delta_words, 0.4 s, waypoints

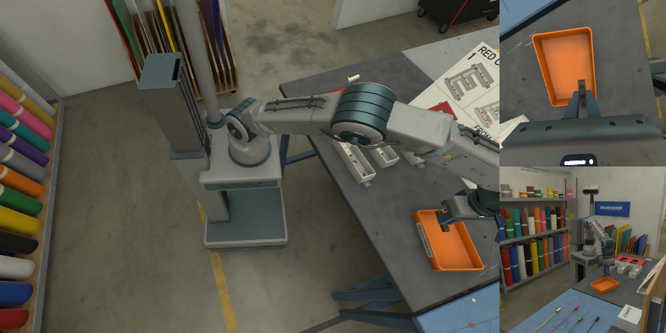R 518 660 197, -1 100 0, -100 -1 3, 13. Base. Camera 749, -4 86 50, 100 5 0

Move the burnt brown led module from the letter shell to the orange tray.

R right 30 down 20 near 39 cw 4 close 13 B500500500
